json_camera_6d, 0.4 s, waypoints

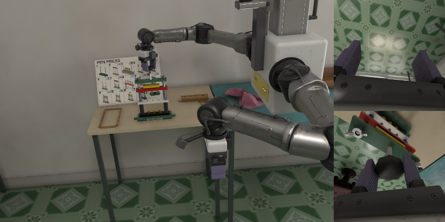R -96 -237 1744, 8 89 45, 68 -38 63, 46. L 144 158 956, 8 89 45, -2 -45 89, 94. Base. Camera 1628, -8 -89 -45
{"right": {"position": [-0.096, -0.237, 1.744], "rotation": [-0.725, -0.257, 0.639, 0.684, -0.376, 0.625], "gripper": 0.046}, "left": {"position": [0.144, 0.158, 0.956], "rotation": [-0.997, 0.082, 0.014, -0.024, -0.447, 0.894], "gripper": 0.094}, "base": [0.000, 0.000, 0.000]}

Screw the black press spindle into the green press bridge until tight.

{"right": {"position": [-0.097, -0.237, 1.743], "rotation": [-0.273, -0.413, 0.869, 0.959, -0.192, 0.210], "gripper": 0.037}, "left": {"position": [0.144, 0.158, 0.956], "rotation": [-0.997, 0.082, 0.014, -0.024, -0.447, 0.894], "gripper": 0.094}, "base": [0.000, 0.000, 0.000]}
